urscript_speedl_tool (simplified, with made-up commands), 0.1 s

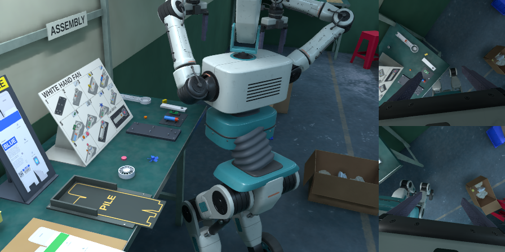R 410 494 1721, 0 100 0, 85 0 53, 128. L 25 436 1679, 0 100 0, 84 0 54, 128. Base. Camera 755, 2 47 88, 100 -4 0

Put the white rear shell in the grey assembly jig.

right: speedl(in_tool([0.000, 0.000, 0.000, 0.00, 0.00, 0.00]), a=5)
right: rq_move(0)
left: speedl(in_tool([0.000, 0.000, 0.000, 0.00, 0.00, 0.00]), a=5)
left: rq_move(0)
set_base([0.000, 0.000, 0.63])
